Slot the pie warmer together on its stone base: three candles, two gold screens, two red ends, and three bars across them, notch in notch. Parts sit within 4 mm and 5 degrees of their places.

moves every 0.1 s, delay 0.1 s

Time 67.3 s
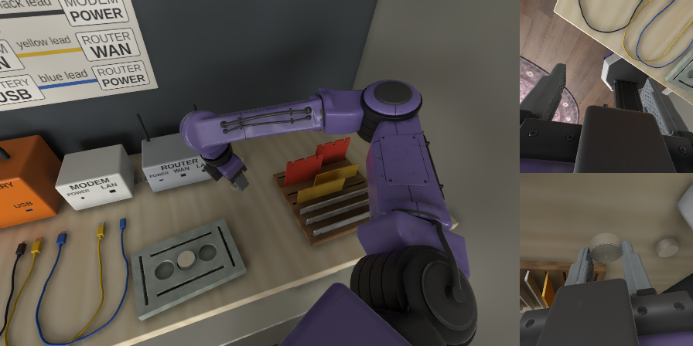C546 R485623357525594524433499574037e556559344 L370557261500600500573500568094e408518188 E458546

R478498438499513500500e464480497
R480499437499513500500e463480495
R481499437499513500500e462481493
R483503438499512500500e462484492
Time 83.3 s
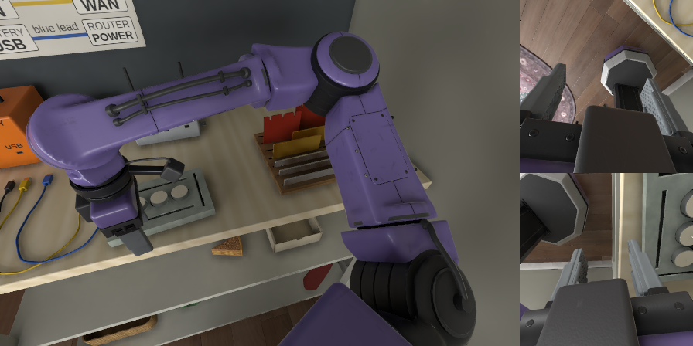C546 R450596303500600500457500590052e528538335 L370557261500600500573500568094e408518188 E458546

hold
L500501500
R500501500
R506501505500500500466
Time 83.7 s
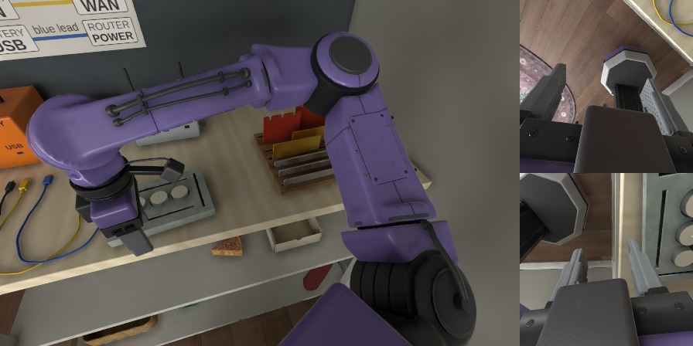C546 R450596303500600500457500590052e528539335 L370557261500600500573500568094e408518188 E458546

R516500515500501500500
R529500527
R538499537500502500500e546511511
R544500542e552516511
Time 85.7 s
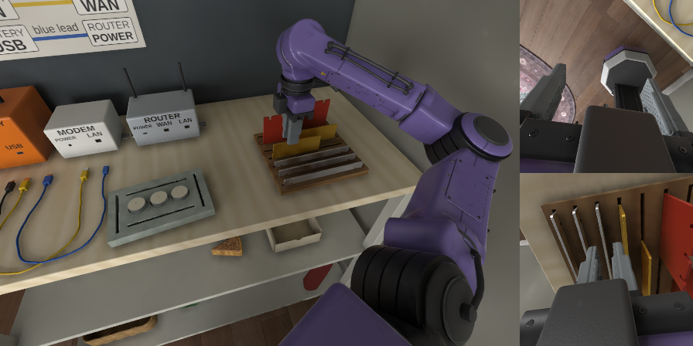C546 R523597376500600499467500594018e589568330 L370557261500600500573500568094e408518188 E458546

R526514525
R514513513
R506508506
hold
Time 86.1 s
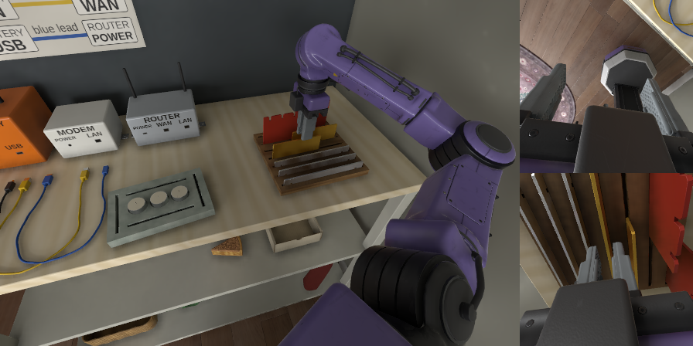C546 R530601382500600500468500595018e591570329 L370557261500600500573500568094e408518188 E458546

R500500500500500500500
R500500500
hold
R500503500
R499507499
R499511499
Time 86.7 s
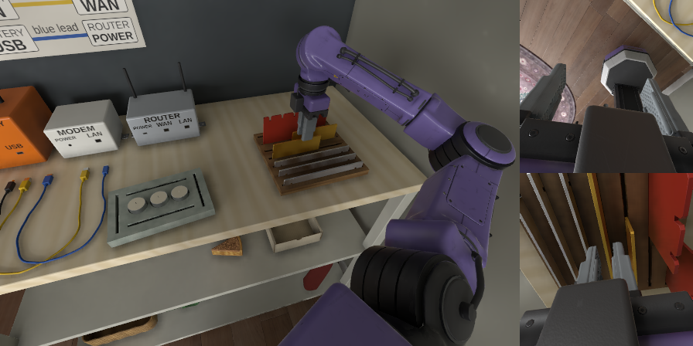C546 R530602383500600500468500595018e591570329 L370557261500600500573500568094e408518188 E458546

R499513500
R500514500
R500513500
R500510499
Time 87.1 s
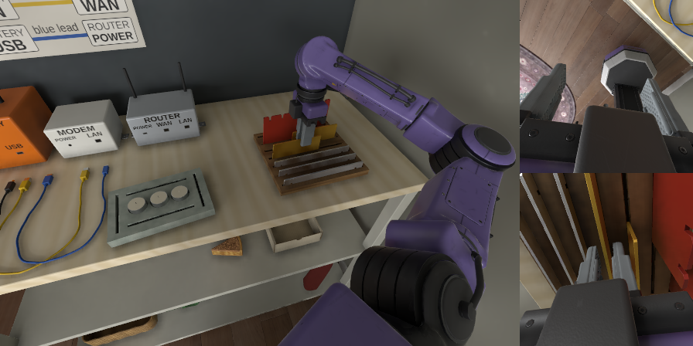C546 R530607383500600500468500595018e591571329 L370557261500600500573500568094e408518188 E458546

R500506500
hold
hold
R500500500500500500482
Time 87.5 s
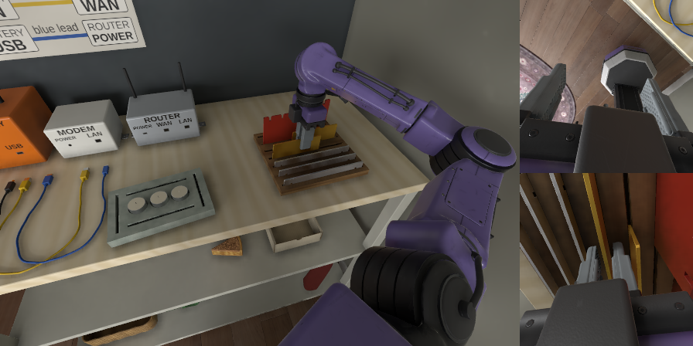C546 R530609383500600500468500595018e592572329 L370557261500600500573500568094e408518188 E458546

hold
hold
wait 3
R498487498
R494475495
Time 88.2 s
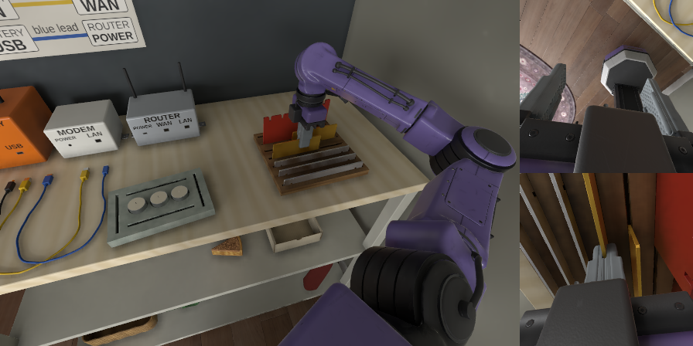C546 R530609383500600500468500595003e592572329 L370557261500600500573500568094e408518188 E458546

R479468486
R464471476500499500500
R452480468e483484512
R447488464500498500500
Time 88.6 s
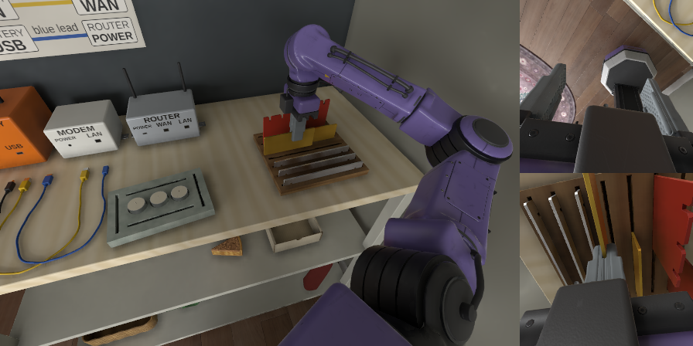C546 R522599377500600500467500595003e589568331 L370557261500600500573500568094e408518188 E458546

R445495463499498501500
R445497463
R446499463499498501500
R446500463
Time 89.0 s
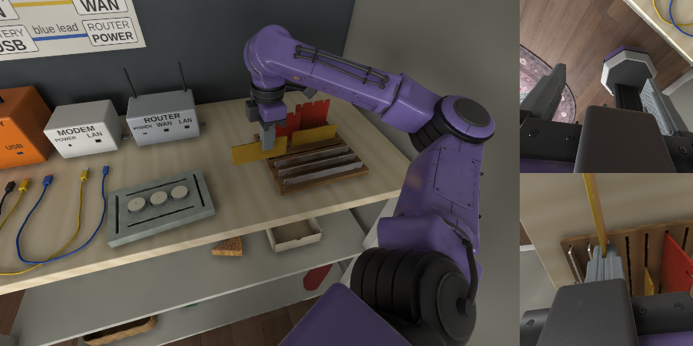C546 R502597363500600500466500594003e581561335 L370557261500600500573500568094e408518188 E458546

R445500463500498501500
R445499463e459481511
R445499463500498501500
R445500463
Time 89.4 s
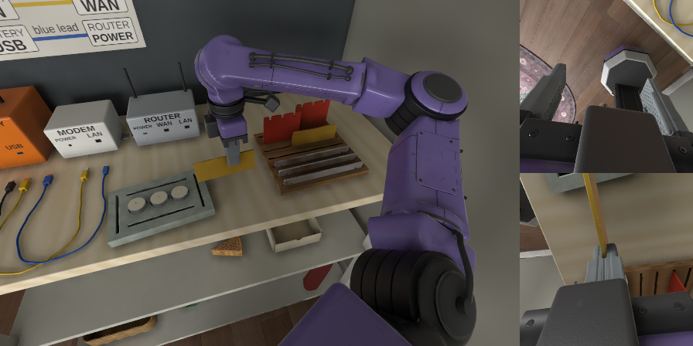C546 R483597350500600500464500593003e568553339 L370557261500600500573500568094e408518188 E458546

R445501463500498501500
R445502463e449486501
R447506464500498501500e448490499
R451511467e451496498
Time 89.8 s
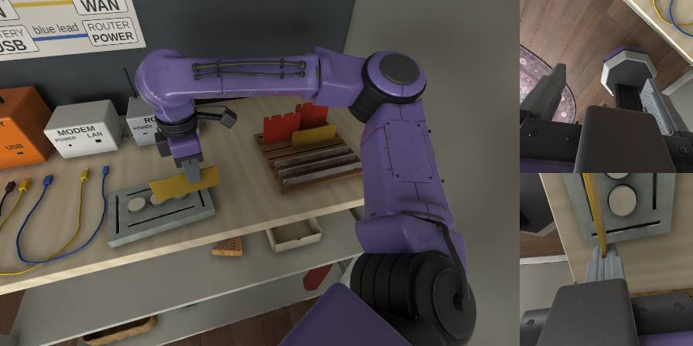C546 R464597336501600500462500592003e550546340 L370557261500600500573500568094e408518188 E458546

R464515476e464501499
R478517486
R490513494
hold
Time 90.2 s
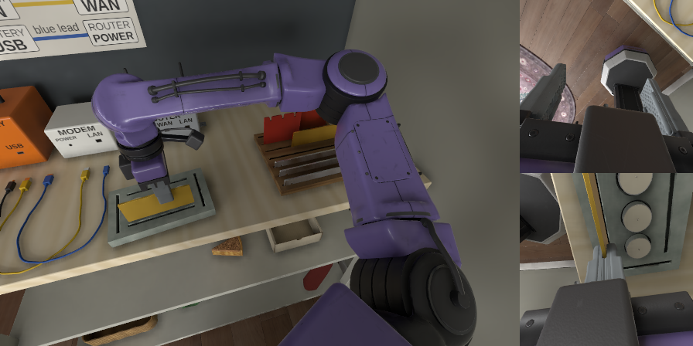C546 R452602328500600500461500592003e535546340 L370557261500600500573500568094e408518188 E458546

hold
hold
hold
R500501501
R501503501
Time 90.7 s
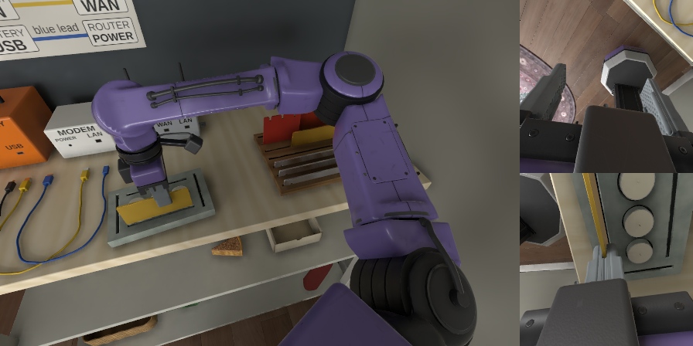C546 R451604327500600500461500592003e534546340 L370557261500600500573500568094e408518188 E458546

R501506501
R500506500
R500506500
R500506500
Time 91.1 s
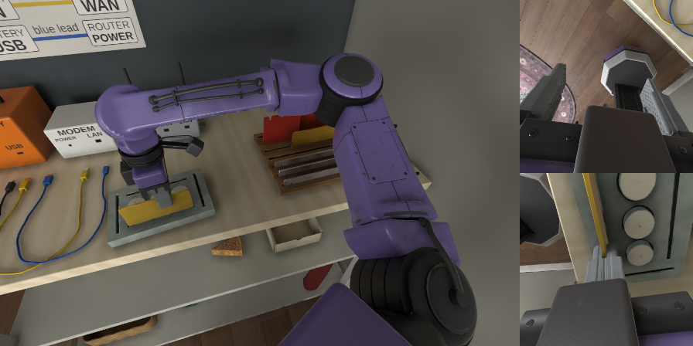C546 R451606328500600500461500592003e534547340 L370557261500600500573500568094e408518188 E458546

R500507500
R500507500
R500507500
R500506500
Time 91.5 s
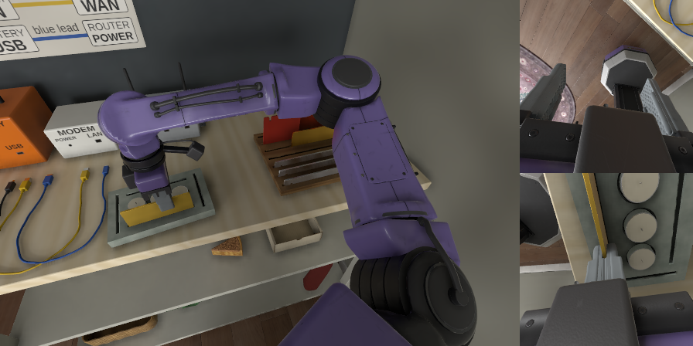C546 R451608328500600500461500592003e534548341 L370557261500600500573500568094e408518188 E458546

R500504500
R500502500
hold
hold
R500501500499500500515
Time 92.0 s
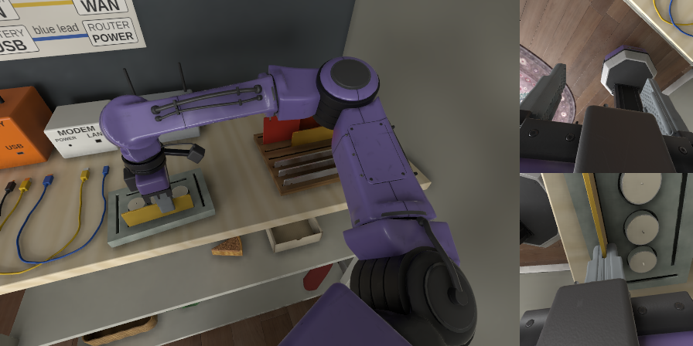C546 R451609328500600500461500592003e534549341 L370557261500600500573500568094e408518188 E458546

hold
hold
hold
R500496500
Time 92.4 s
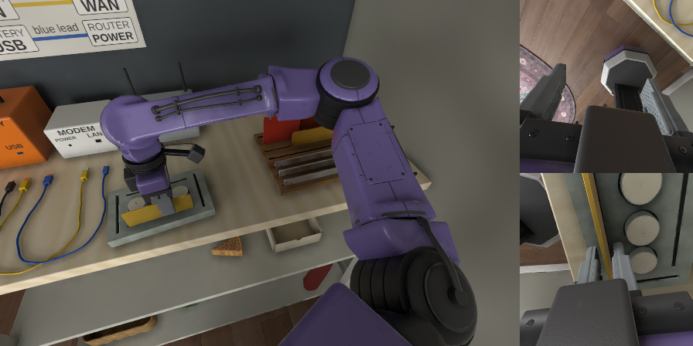C546 R451610328500600499461501592018e534549341 L370557261500600500573500568094e408518188 E458546

R500486500
R504475502
R516470510e517491498
R529473520e531497501
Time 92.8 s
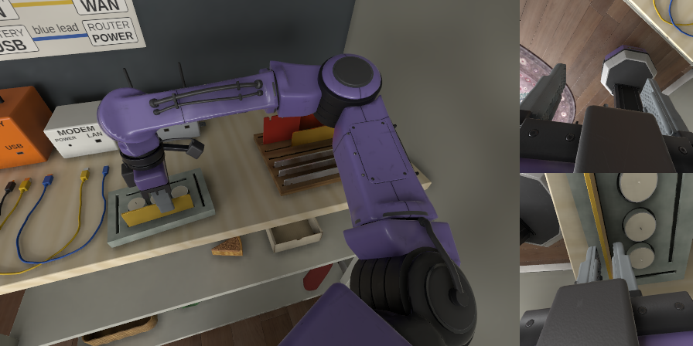C546 R451606328500600500461500592018e535547340 L370557261500600500573500568094e408518188 E458546

R542482530500501500500e542504503
R549489535e548508502
R553495537e550512500
R553497537500501499500e549514497
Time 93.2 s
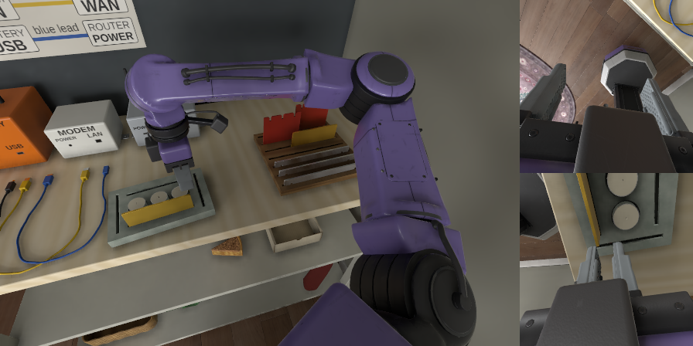C546 R464598337499600500462500592018e548547341 L370557261500600500573500568094e408518188 E458546

R553499538e546517495
R553499538500502499500e544518493
R554500538e540520492
R554499538
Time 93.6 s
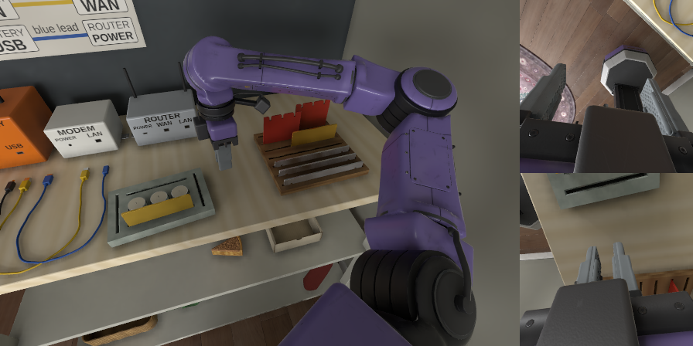C546 R483597351499600499463500593018e566553340 L370557261500600500573500568094e408518188 E458546

R554500538501501499500
R553499538501502499500
R553499538
R553499538500502499500
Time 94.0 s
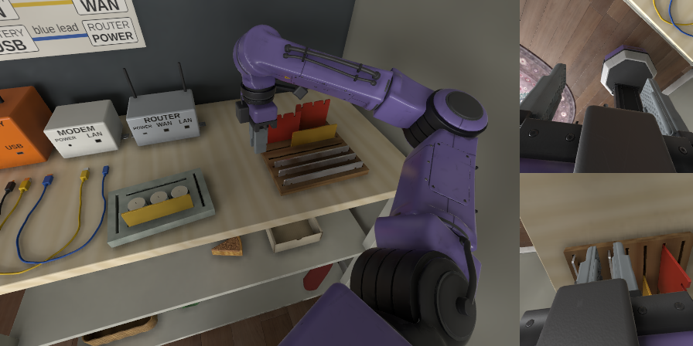C546 R502596365499600500464500593018e579560336 L370557261500600500573500568094e408518188 E458546

R553500538
R554500538
R554501538500501499500
R553502538500502499500
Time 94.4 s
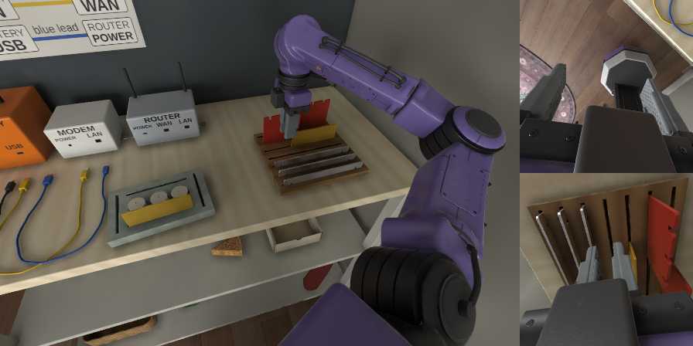C546 R520596379499600499466500594018e586565332 L370557261500600500573500568094e408518188 E458546

R551506537
R546510533
R534514524501501499500
R521515514
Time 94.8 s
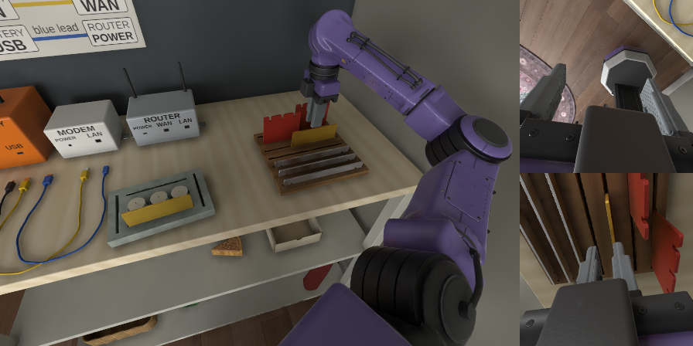C546 R538598393499600499467501594018e589568331 L370557261500600500573500568094e408518188 E458546

R510510506
hold
hold
hold
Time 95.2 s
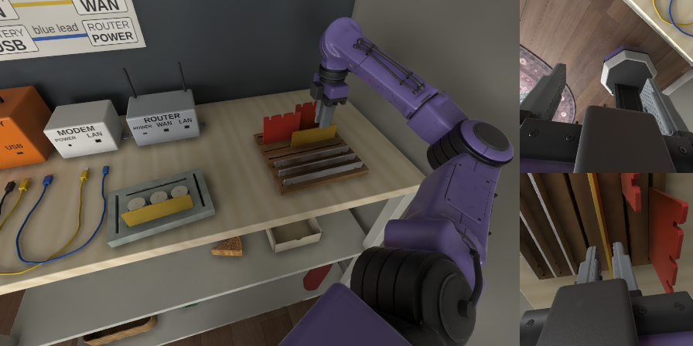C546 R544602396500600499468500595018e590569330 L370557261500600500573500568094e408518188 E458546

R500504500
R500508500501500500500
R500511500
R500511500
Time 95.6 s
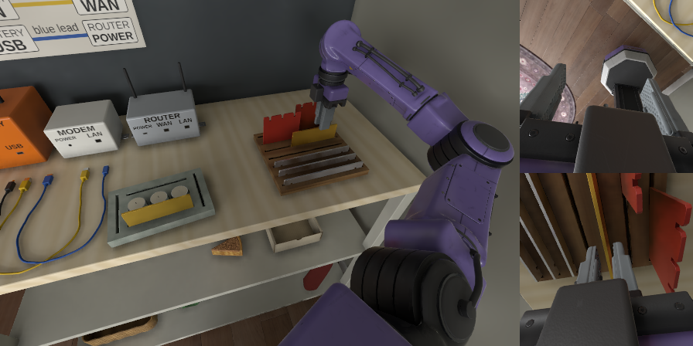C546 R544604396500600500468500595018e591570330 L370557261500600500573500568094e408518188 E458546

R500510500
R500510500
R500510500
R500510500
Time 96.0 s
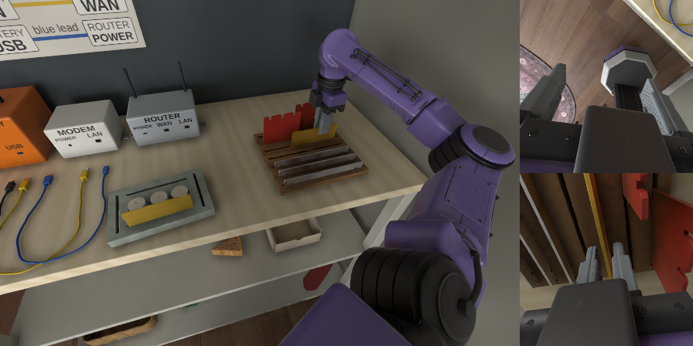C546 R544607396500600500468500595018e591571329 L370557261500600500573500568094e408518188 E458546

R500506500
hold
hold
R500500499500500500482
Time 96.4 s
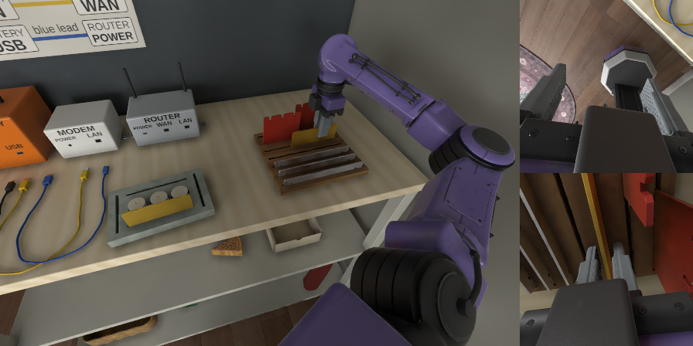C546 R544609396500600500468500595018e591571329 L370557261500600500573500568094e408518188 E458546

hold
R500500500
hold
hold
hold
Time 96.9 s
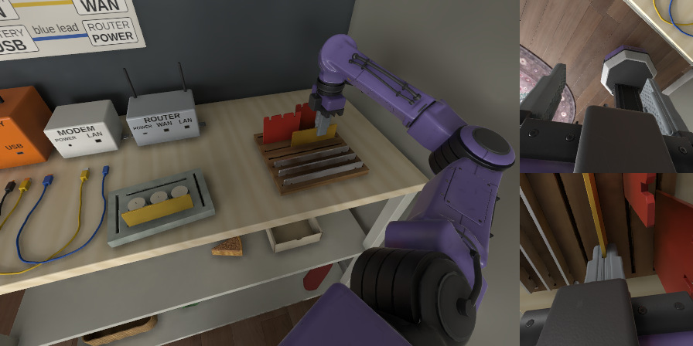C546 R544609396500600500468500595003e591571329 L370557261500600500573500568094e408518188 E458546

R496488498
R489477495
R472473488
R455479480500499500500
R443487474
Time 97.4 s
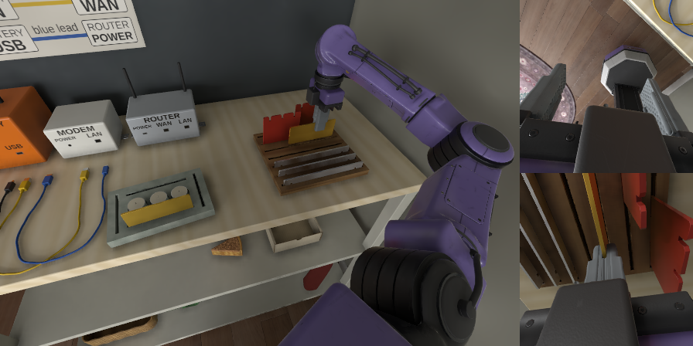C546 R540603395500600501468499595003e590569330 L370557261500600500573500568094e408518188 E458546

R439492473499498500500e481486512
R439496473e478487513
R439498472499498501500
R439498472
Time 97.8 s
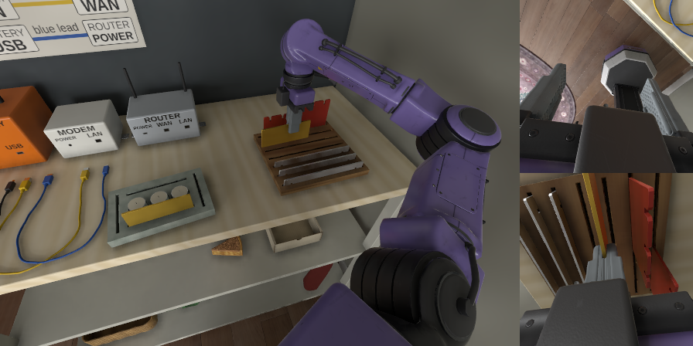C546 R517600384501600500466500594003e581563335 L370557261500600500573500568094e408518188 E458546

R439498472500499501500
R439497472500499501500
R439498473500498501500
R439498473e457484511
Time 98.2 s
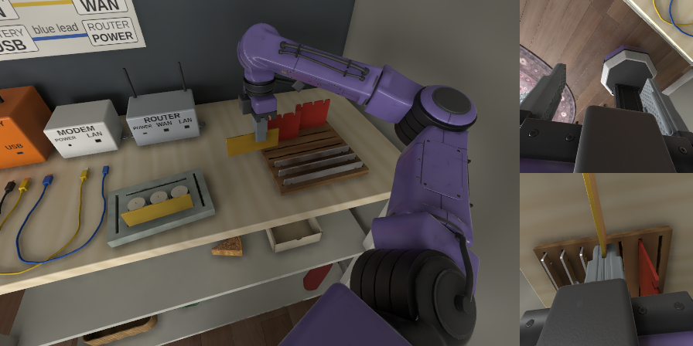C546 R495599373501600500465500594003e569555339 L370557261500600500573500568094e408518188 E458546

R439498473e455486509
R438498472500499501500e452487507
R438498472500498501500e451486503
R438499472e448487500
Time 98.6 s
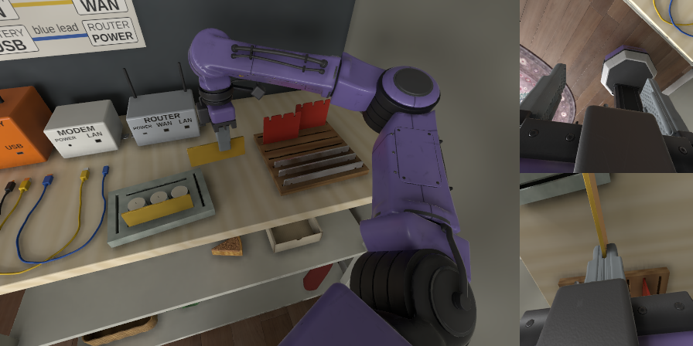C546 R476598364501600500463500593003e556552342 L370557261500600500573500568094e408518188 E458546

R439500473e446492498
R440503474500499501500
R444507475
R458513481500499501500
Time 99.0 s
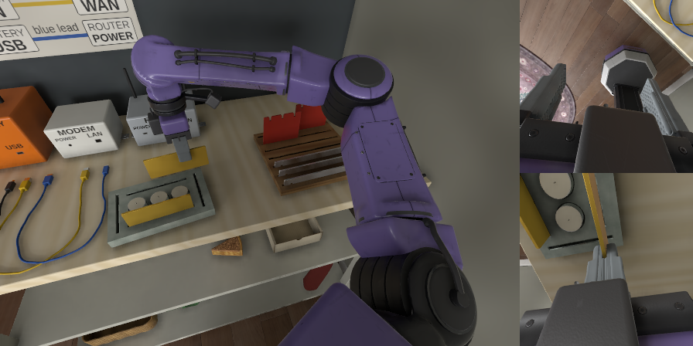C546 R454598354501600500462500592003e536548341 L370557261500600500573500568094e408518188 E458546

R474516488500499501500
R488512496
hold
hold
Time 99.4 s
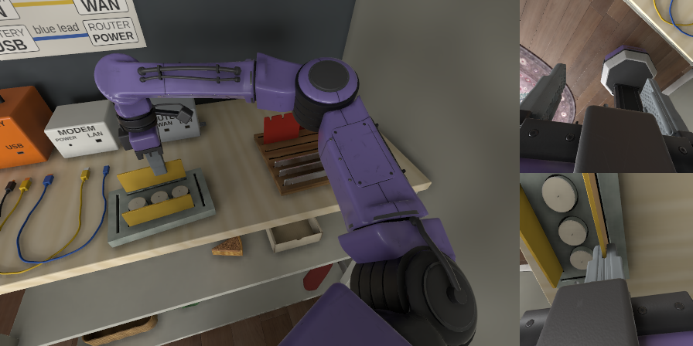C546 R442603349500600500461500592003e526548339 L370557261500600500573500568094e408518188 E458546

hold
hold
R500500500
R501502500
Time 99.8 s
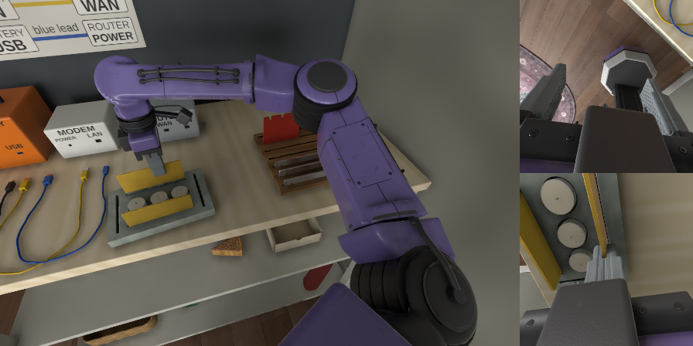C546 R442604349500600500461500592003e526549339 L370557261500600500573500568094e408518188 E458546

R501504500
R501506500
R500506500
R500507500
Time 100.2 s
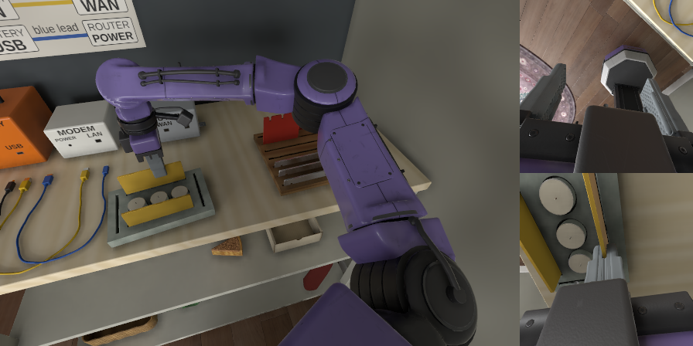C546 R442605349500600500461500592003e526549339 L370557261500600500573500568094e408518188 E458546

R500506500
R500507500
R500506500
R500507500e501506502
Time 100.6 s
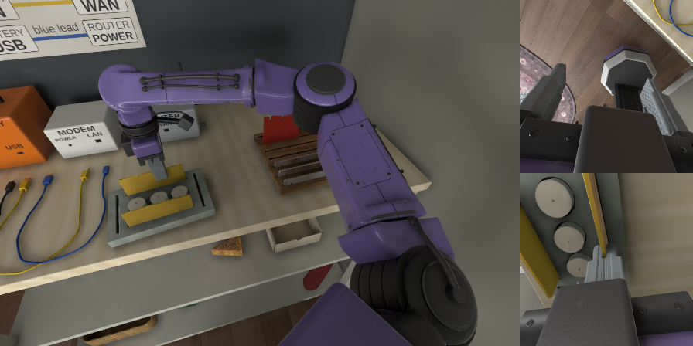C546 R442608349500600500461500592003e526550339 L370557261500600500573500568094e408518188 E458546

R501505500
hold
R500500500
hold
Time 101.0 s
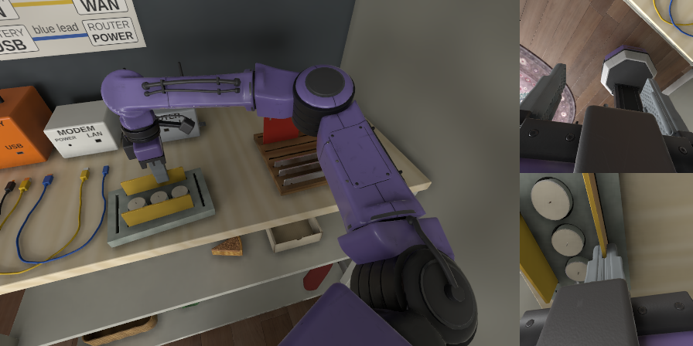C546 R442609349500600500461500592003e526551340 L370557261500600500573500568094e408518188 E458546

hold
R500500500500500500515
hold
hold
hold
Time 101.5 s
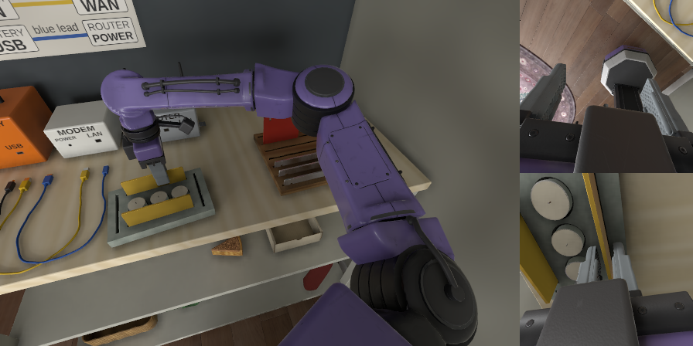C546 R442609349500600500461500592018e526551340 L370557261500600500573500568094e408518188 E458546

R500494500
R500483500
R506472504
R518467510
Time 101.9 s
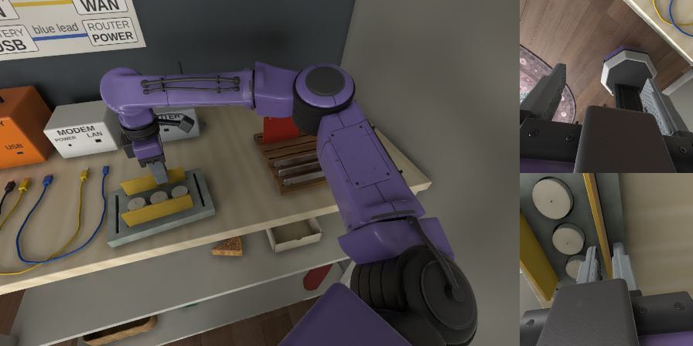C546 R442607349500600500461500592018e526550339 L370557261500600500573500568094e408518188 E458546

R533471519500501500500e529492503
R544478526e539497505
R551484531500502500500e543502506
R554488533e544504504
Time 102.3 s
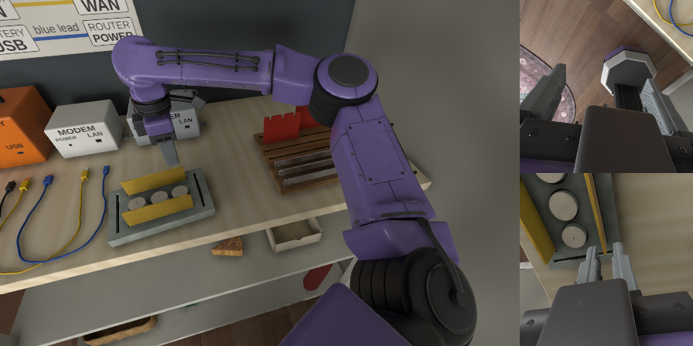C546 R454596356500600500461500592018e539547341 L370557261500600500573500568094e408518188 E458546

R554490533500502499500e543506502
R554491533e540507500
R554491533500502499500
R555492533
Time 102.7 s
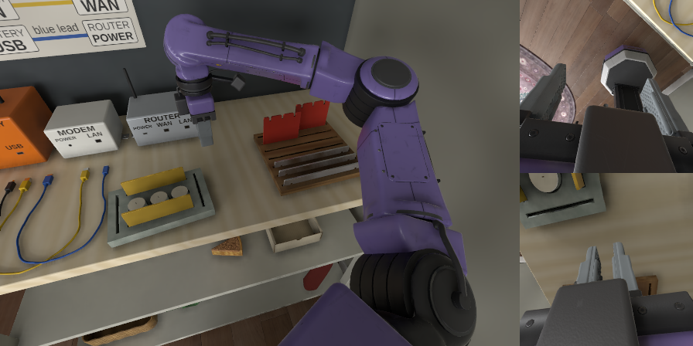C546 R471593367499600500463499593018e550549341 L370557261500600500573500568094e408518188 E458546

R555492533500502499500
R555492532
R555492533500502499500e527511495
R555493533500502500500
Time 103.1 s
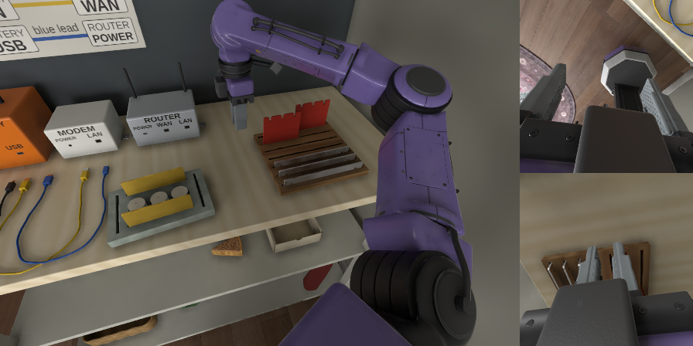C546 R490590379500600500465500594018e563551340 L370557261500600500573500568094e408518188 E458546

R554496533
R553500532500502499500
R544505527
R531510518
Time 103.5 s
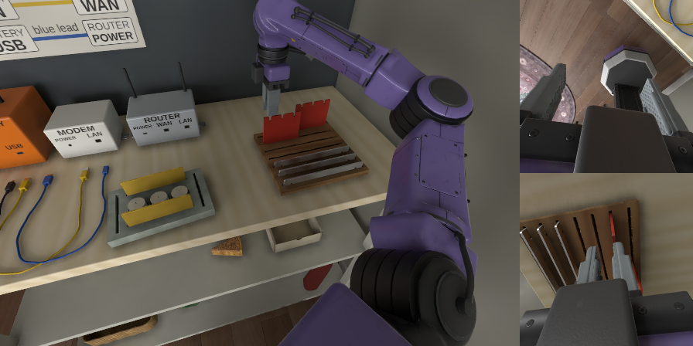C546 R509588391499600500467500594018e571555338 L370557261500600500573500568094e408518188 E458546

R516512510
R507508504
hold
hold
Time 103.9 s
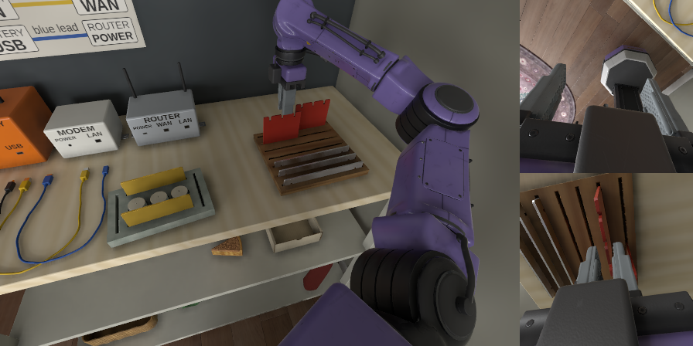C546 R517591396500600500468500595018e574557338 L370557261500600500573500568094e408518188 E458546

hold
R500504500
R500508500
R500511500
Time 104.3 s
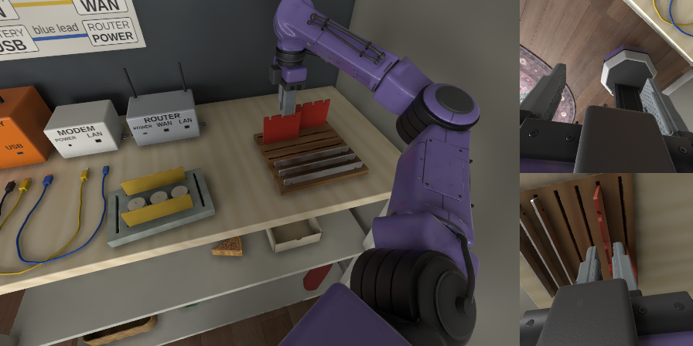C546 R518592396500600500468500595018e574557338 L370557261500600500573500568094e408518188 E458546

R500512500
R500512499
R500512500
R500511500
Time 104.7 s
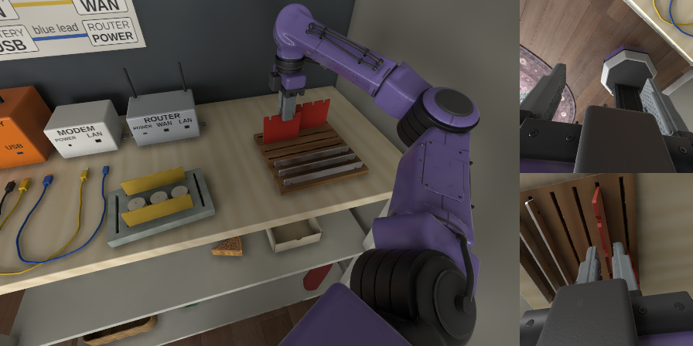C546 R518596396500600500468500595018e575559338 L370557261500600500573500568094e408518188 E458546

R500510500
R500507500
hold
hold
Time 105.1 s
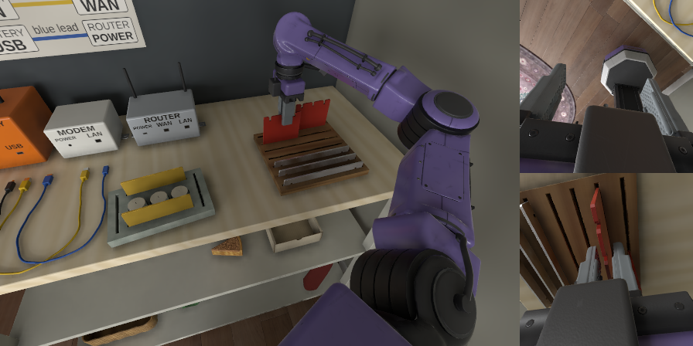C546 R518599396500600500468500595018e576560338 L370557261500600500573500568094e408518188 E458546

R500499499500500500482
hold
hold
R500500500
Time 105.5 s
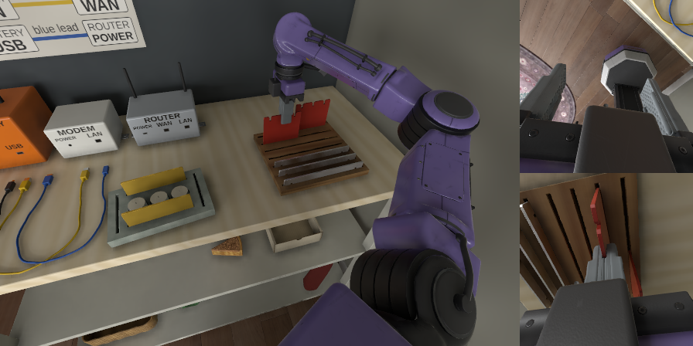C546 R518599396500600500468500595004e576560338 L370557261500600500573500568094e408518188 E458546

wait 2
R497487498
R492476495500499500500
R479469486500493500500e489491503
R467473477500486500500e486490504
